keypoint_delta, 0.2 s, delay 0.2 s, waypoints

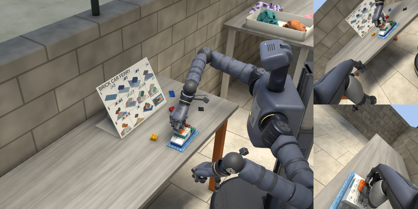R 121 1097 1342, 0 100 -1, -55 -1 -83, 2, tips 17 34 106, 18 58 108, 6 44 74, -10 40 66, -22 39 59. L 196 1016 916, 0 100 0, 71 0 -71, 77, tips 15 -1 124, 24 -93 125, 6 -92 125, -10 -41 66, -21 -40 60. Base. Camera 1177, 0 57 82, 100 0 0

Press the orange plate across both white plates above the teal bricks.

R501513500495501496500501503t500501499i501493497m500500497r500500497l501500497 L500500500498500504502499496t500500500i500500500m500500500r500500499l500500500 B499500500
